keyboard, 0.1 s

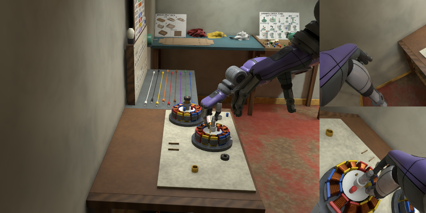R 216 592 1215, -2 100 -1, -97 -2 -25, 7, tips 15 31 125, 21 62 126, 6 45 64, -10 42 57. L 225 269 628, 0 100 0, 100 0 0, 96, tips 15 12 123, 21 -106 124, 4 -106 125, -13 -107 122. Base. Camera 684, 0 39 92, 100 -1 0

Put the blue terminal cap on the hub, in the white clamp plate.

R> d7 r7 w13 q1 z8 middle 0 0 1 ring 0 -1 1
